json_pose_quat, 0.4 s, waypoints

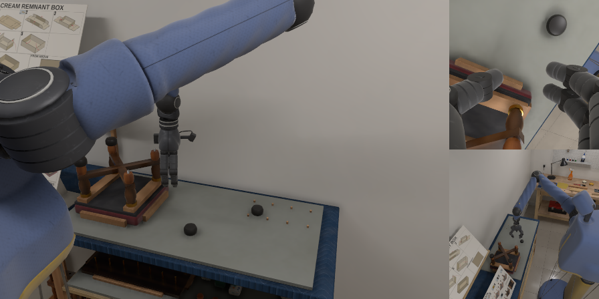R 643 -166 199, 0 1 -100, -93 -36 0, 51, tips 0 -38 177, 15 36 178, -15 36 178. Base. Camera -352 -666 801, 87 27 -41, 30 -95 1
{"arm": {"position": [0.643, -0.166, 0.199], "rotation": [0.005, -0.824, 0.567, 0.004], "gripper": 0.051, "thumb": [0.000, -0.038, 0.177], "index": [0.015, 0.036, 0.178], "middle": [-0.015, 0.036, 0.178]}, "base": [0.000, 0.000, 0.000]}

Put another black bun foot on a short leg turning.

{"arm": {"position": [0.614, -0.239, 0.159], "rotation": [0.003, -0.936, 0.352, 0.005], "thumb": [0.000, -0.037, 0.177]}, "base": [0.000, 0.000, 0.001]}
